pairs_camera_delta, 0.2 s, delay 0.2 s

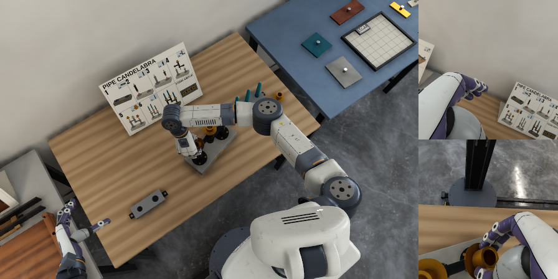R -51 21 1269, 23 -2 97, 15 99 -1, 23, tips 15 27 124, 23 65 125, 5 65 125, -10 43 56, -22 41 51. L -341 207 895, 39 -53 76, 90 41 -17, 96, tips 15 12 123, 21 -106 124, 4 -106 125, -13 -107 122, -28 -104 102. Base. Camera 1435, -2 -35 -93

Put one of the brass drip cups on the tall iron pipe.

R: position x=-1 y=+3 z=+2 rotation rx=+9.8 ry=+5.6 rz=-2.2 grip=-15 thumb thumb_x=+2 thumb_y=+18 thumb_z=-5 index index_x=-1 index_y=-10 index_z=-3 middle middle_x=+0 middle_y=-9 middle_z=-3 ring ring_x=+0 ring_y=+0 ring_z=+0 little little_x=+0 little_y=+0 little_z=+0 | L: position x=+0 y=+0 z=+0 | base forward=+0 left=+0 turn_left=+0.0
